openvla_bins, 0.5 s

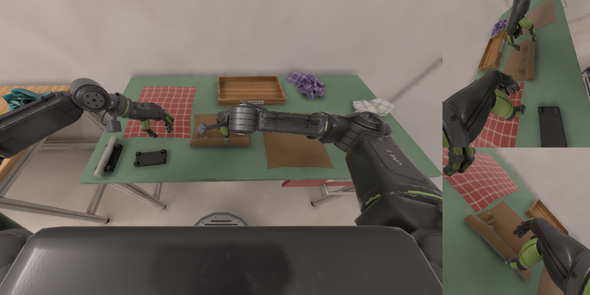R 10 -57 580, -1 49 87, -26 -84 47, 58, tips 15 10 125, 23 83 126, 6 83 125, -10 40 66, -21 39 60. L -219 -57 543, 0 53 85, -85 44 -28, 36, tips 15 -22 125, 21 -72 125, 4 -72 125, -13 -73 121, -27 -75 109. Base. Head 0 58. Camera 1388, 0 -53 -85

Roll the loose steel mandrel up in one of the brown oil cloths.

115 137 136 135 151 171 155 128 128 128 128 128 128 128 128 128 128 128 128 128 128 128 118 134 122 128 122 116 95 128 128 128 128 128 128 128 128 128 128 128 128 128 128 128 128 128 128 128 128
